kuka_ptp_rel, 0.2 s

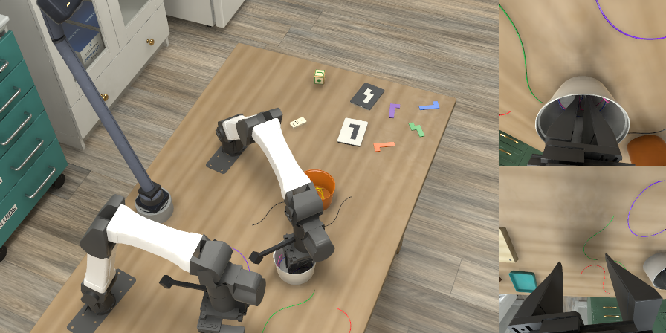R joints 11 18 82 77 90 -11, 376 -244 929, 5 1 -100, -38 93 -1, 75. L joints 33 47 61 72 90 81, 422 16 822, 0 0 -100, -75 67 0, 12. Camera 928 -766 2318, -39 52 -76, 84 54 -7

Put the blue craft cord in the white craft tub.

L: PTP_REL {A1 0.00, A2 -0.26, A3 0.65, A4 -0.39, A5 0.00, A6 0.01}
L: GRIP(26.0)
